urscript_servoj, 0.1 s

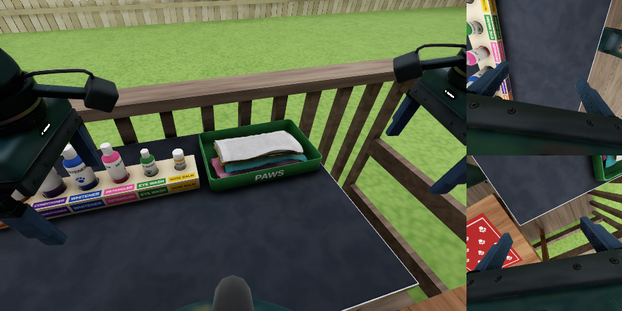R joints 96 67 -69 120 102 -108 -37, 373 -283 253, 9 1 -100, 100 5 9, 110. L joints 112 60 -82 135 113 -101 -9, 301 208 252, 8 1 -100, -99 -6 -8, 109. Torso joints 350. Base. Head 0 42. Camera 113 0 485, 74 0 -67, 0 -100 0
servoj([1.6677, 1.1670, -1.1999, 2.0994, 1.7776, -1.8878, -0.6499]) # right
rq_move(0) # right
servoj([1.9540, 1.0522, -1.4234, 2.3557, 1.9703, -1.7592, -0.1563]) # left
rq_move(3) # left
set_torso([0.350])
set_base([0.000, 0.000, 0.0000])
set_head([-0.0012, 0.7315])

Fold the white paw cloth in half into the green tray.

halt
